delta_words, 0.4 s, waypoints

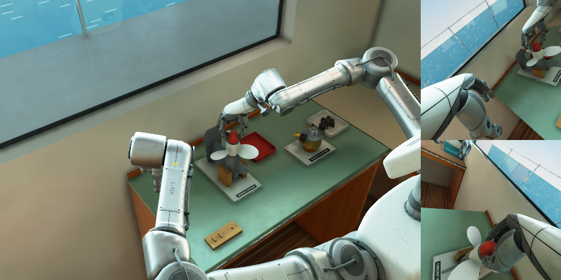R 60 901 1038, 1 100 -1, -99 1 17, 27, tips 15 30 134, 26 73 135, 6 73 135, -11 45 62. L -169 821 773, 0 100 0, 28 0 -96, 59, tips 12 -13 134, 26 -89 136, 7 -89 136, -11 -44 71. Camera 1123, -1 66 75, 100 2 0

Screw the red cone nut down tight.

R near 1 tipaway 1 cw 50 close 15t501520493i498488497m500490497r500501498 L right 1 tipaway 0 open 1t500500500i500500500m500500500r500500499
